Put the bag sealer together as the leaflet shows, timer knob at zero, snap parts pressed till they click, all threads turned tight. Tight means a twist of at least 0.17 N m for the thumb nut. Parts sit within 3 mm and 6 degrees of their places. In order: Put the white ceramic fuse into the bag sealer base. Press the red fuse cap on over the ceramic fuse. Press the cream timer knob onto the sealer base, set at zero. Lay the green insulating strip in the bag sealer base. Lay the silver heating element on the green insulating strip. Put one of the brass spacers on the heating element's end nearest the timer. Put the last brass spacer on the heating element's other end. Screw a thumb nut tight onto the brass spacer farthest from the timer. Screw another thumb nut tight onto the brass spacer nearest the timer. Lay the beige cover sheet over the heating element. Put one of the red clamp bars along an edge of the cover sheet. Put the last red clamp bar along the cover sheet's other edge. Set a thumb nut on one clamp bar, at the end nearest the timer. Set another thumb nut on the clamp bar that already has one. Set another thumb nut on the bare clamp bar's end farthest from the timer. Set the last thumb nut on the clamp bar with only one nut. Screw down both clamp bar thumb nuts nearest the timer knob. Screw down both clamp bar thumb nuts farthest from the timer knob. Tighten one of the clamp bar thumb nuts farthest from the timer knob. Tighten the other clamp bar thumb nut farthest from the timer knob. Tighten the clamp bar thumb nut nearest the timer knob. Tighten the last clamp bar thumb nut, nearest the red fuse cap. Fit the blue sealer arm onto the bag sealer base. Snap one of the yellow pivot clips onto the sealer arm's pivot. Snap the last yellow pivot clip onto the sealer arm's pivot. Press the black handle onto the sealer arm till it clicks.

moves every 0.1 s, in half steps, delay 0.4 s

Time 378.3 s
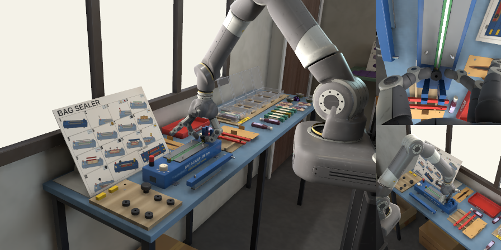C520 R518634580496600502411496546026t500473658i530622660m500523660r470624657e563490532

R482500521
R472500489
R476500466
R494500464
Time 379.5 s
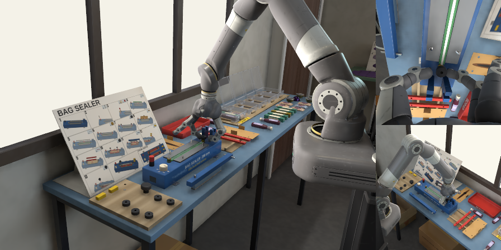C520 R522634583496600502411496546028t500475658i530622659m500526661r470624657e565489532

R516500480
R530500510
R526500533
R505500537
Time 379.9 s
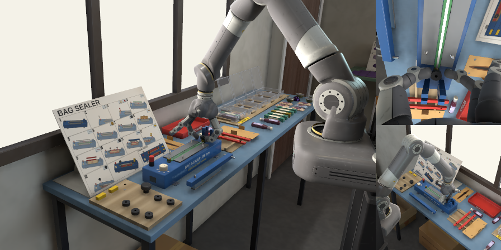C520 R518634580496600502411496546026t500473658i530622659m500523660r470624657e563490532

R482500521m500496498
R472500489m500498499
R476500466
R494500464
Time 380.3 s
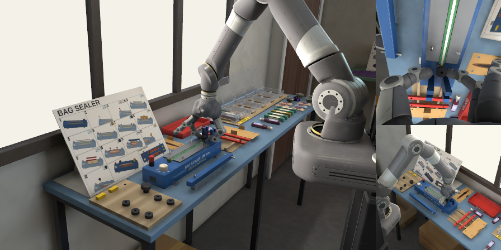C520 R522634583496600502411496546028t500475658i530622659m500526661r470624657e565489532

R516500480
R530500510
R526500533
R504500536
